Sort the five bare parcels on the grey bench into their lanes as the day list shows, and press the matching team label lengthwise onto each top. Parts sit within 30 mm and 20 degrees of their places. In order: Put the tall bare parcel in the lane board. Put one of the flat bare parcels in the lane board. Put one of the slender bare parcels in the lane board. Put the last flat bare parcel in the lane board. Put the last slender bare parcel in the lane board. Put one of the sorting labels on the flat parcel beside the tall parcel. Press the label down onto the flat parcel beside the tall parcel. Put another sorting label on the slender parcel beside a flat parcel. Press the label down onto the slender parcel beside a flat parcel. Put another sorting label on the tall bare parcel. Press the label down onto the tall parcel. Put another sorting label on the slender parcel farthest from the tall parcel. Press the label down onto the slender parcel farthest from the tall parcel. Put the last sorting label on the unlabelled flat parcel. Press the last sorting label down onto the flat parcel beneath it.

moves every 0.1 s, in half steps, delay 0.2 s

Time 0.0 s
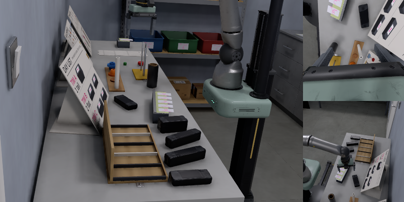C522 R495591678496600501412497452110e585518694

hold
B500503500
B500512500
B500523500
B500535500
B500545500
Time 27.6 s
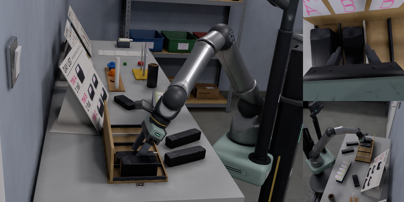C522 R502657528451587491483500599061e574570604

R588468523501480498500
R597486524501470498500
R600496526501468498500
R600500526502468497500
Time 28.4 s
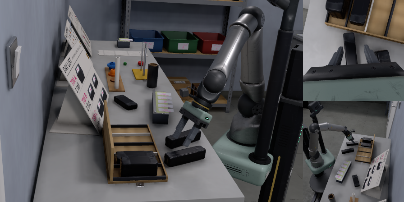C522 R542651539458588476450500586055e607555621

R527504507
R509502502
hold
R500500500
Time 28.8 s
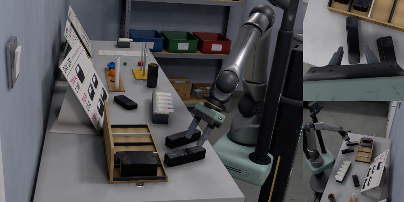C522 R549652541459588476449500586055e613554622

R498502499
R488512493
R476524485500502500500
R470538483
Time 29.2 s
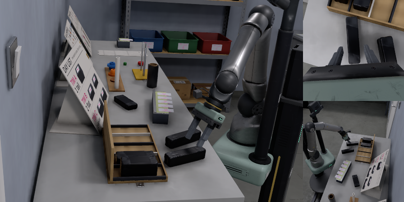C522 R548653541459588476449500586055e611554622

R475546484
R481538489
R489526492
R494512498
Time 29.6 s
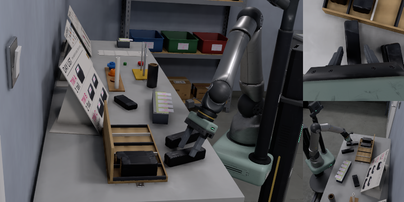C522 R542662537459588476450500586055e599557617

hold
R502500501
R500500500500500500460
R500500500500500500460
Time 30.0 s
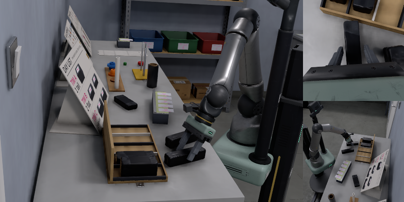C522 R542663537459588476450500586055e597557616

R500500500500500500460
R500500500500500500490
R500500500500500500490
R500500500500500500490
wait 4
R500476500
R496450502
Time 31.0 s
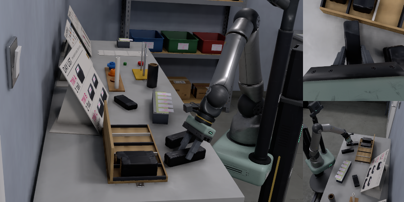C522 R542663537459588476450500586038e597557616

R478436513500504500500
R454436526500510500500
R430458538500514500500
R413486547500518500500
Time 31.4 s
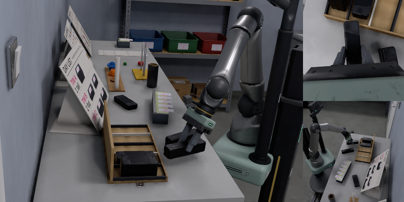C522 R538652539458588477452500588038e603555621

R406500553500520500500
R406500553500520503500
R406500553500520503500e451514509
R408500551500520500500
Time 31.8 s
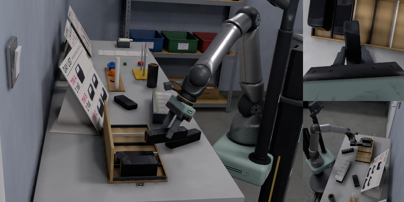C522 R519649549456588483464500593038e596557622

R412502552500520500500
R420508545500520500500
R443518533500514500500
R467526518
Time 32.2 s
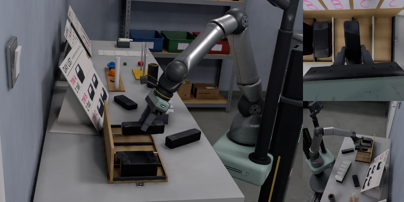C522 R499650561454588490479500598038e584561623

R487516508500500503500
hold
hold
R500502500
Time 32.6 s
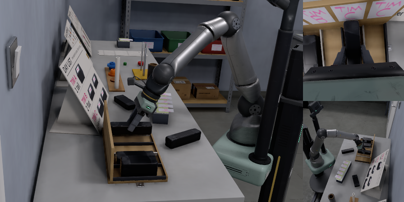C522 R492653564453588492483500599038e581562623

R500504500
R500514500
R500526500
R500530500
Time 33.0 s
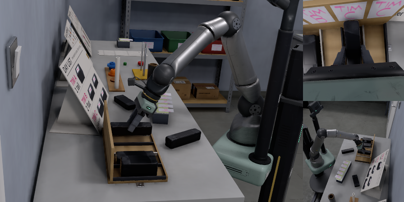C522 R492654564453588492483500599038e580563623

R500524500
R500516500
R500512500500500500510
R500508500498500499508
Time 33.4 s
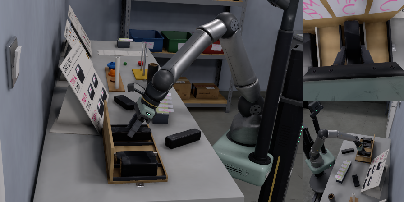C522 R492660564453588492483500599038e578564622

R500502500
R500500500500500500500
hold
hold
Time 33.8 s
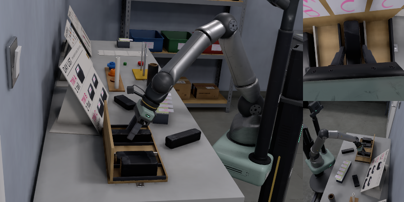C522 R492661564453588491483500599046e578564622

hold
R509480502
R518460506500502500500
R517456525500508500500
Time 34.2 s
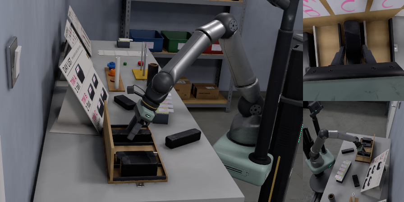C522 R493660564453588492483500599046e579563622

R508466546500516500500
R501480570500524500500
R493494584500530500500
R487500592500534500500
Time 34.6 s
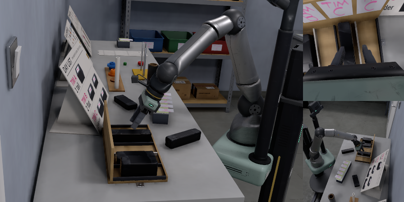C522 R495652574452588497494500600046e587560625

R488500593503536500524
R488500593502536501500
R488500593500534500500
R490500594500534500500
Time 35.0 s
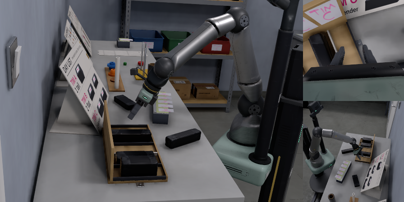C522 R492652595453588510521500598070e590558627

R490500592502534501500
R491500593502534501500
R490500592500534500500
R490500592500534500500
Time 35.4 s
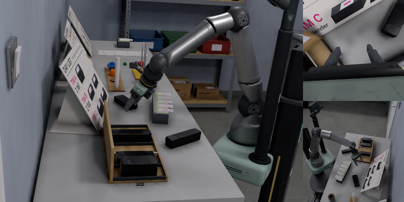C522 R490652615457587522546500589070e591558629

R491500593503534500500
R492500591502534501500
R492500588500534500500
R492498578500534500500
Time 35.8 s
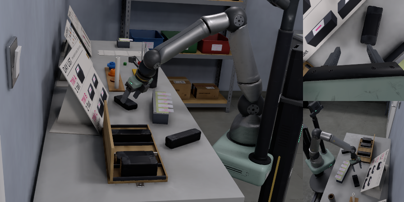C522 R488652636464587533567500574070e588559632

R494502565502530501500
R496512546502518501500
R497520530
R498514513
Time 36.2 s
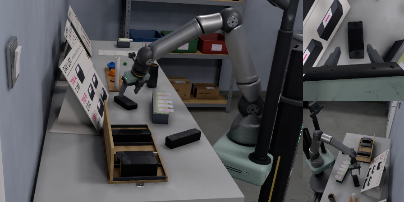C522 R487653651471587540581500558070e583561634

R499504504
hold
hold
R495510506
R489524514
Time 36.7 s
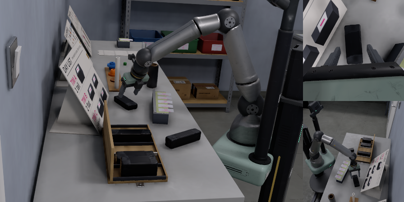C522 R486655652472587540582500558070e582561635

R489532519
R490532517e478512513
R492528511
R494522508
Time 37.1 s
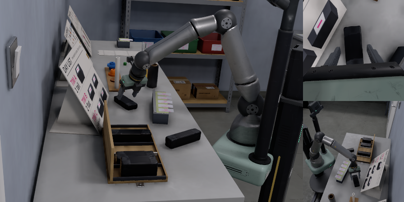C522 R484660656472587540582500558070e578564636

R498510503
hold
hold
R500500500500500500460
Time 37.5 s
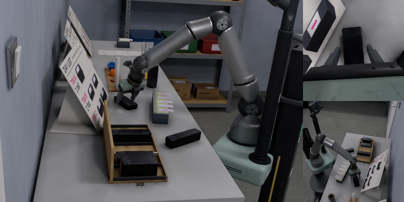C522 R483664657472587540581500558070e576565637

R500500500500500500460
R500500500500500500460
R500500500500500500490
R500500500500500500490
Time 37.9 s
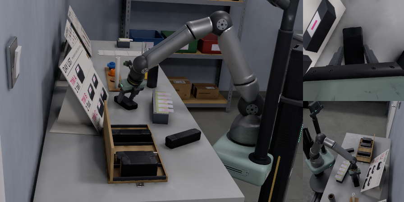C522 R483664657472587540582500558053e576565637

R500500500500500500490
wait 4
R500476500
R500448497
R503430480500498500500
R505430459500494500500
R506452435500482500500
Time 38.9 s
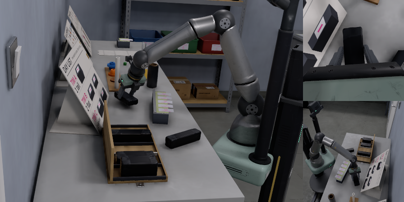C522 R483655655471587540581500559053e581562637

R506482418500472500500
R508498404500468500500
R510500396500468500500
R511500391500468500500
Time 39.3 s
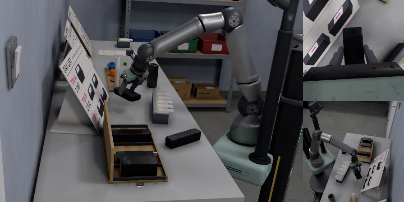C522 R485648638464587534569500572053e587560633

R510500388500468500500
R512500390500468500500
R512500390498468499500
R511500391498468499500
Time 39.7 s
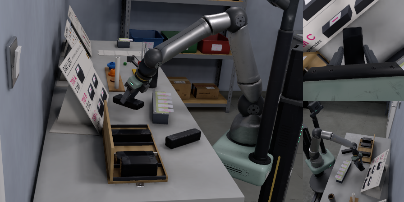C522 R487648613457587525549500587053e589559629

R511500391500468500500
R512500390500468500500
R512500390499468502500
R512500390499468502500
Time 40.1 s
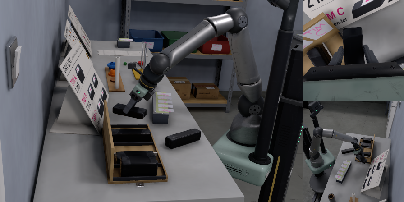C522 R490648589453587513526499596053e588559625

R514498391500468500500
R512500390500468500500
R512502392498468499500
R512506407498470499500e469516485
